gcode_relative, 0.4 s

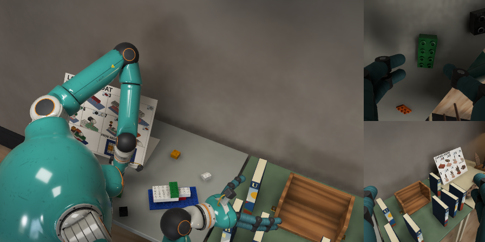R 428 -381 536, 98 7 -21, 6 -100 -4, 126, tips 0 -75 146, 12 74 147, -12 74 147. L 228 176 73, -16 13 -98, -57 -82 -2, 51, tips 0 34 145, 12 -34 147, -12 -34 146. Base. Camera -76 -911 1439, 34 65 -68, 91 -41 6

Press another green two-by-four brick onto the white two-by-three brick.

T2 G91 G1 X-11.0 Y6.7 Z-10.3 A0.5 B1.5 C-1.0 S51.5
